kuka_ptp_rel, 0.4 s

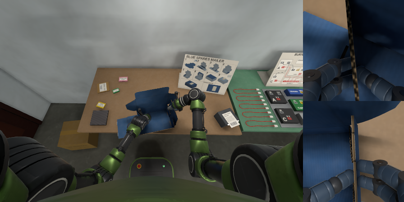R joints 5 1 102 47 -103 78, 489 -158 976, 19 13 -97, 25 -96 -8, 0, tips 0 -6 138, 12 12 142, -12 11 142. L joints -28 -9 89 4 -39 137, 461 75 841, 31 27 -91, 52 -85 -7, 0, tips 0 10 145, 12 -7 147, -12 -2 143. Torso joints 781. Base. Head 0 60. Camera 97 -2 1771, 50 0 -87, 0 -100 0

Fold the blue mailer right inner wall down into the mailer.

R: PTP_REL {A1 0.43, A2 -6.41, A3 6.92, A4 -0.64, A5 4.92, A6 5.02}
R: GRIP(0.0)
R: SET_thumb({thumb_x 0.0, thumb_y 5.9, thumb_z -1.0})
R: SET_index({index_x 0.0, index_y -6.6, index_z -0.4})
R: SET_middle({middle_x 0.0, middle_y -6.2, middle_z -1.3})
L: PTP_REL {A1 0.00, A2 0.05, A3 -0.06, A4 0.01, A5 -0.01, A6 -0.02}
L: GRIP(0.6)
